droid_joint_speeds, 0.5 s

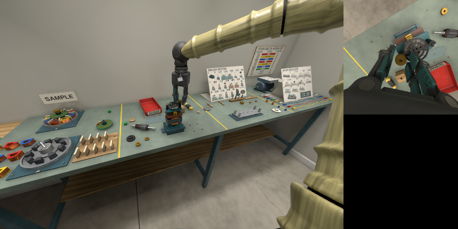R joints 154 32 33 104 137 73 76, 681 -224 201, 0 -1 -100, 63 78 -1, 34. Torso joints 429. Base. Head -15 33. Camera 136 -25 478, 81 -22 -54, -27 -96 0

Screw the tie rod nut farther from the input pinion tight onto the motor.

[-0.25, 0.24, 0.42, 0.00, -0.30, 0.25, -1.84, 0.70, 0.000, 0.000, 0.000, 0.000, 0.00, 0.00]
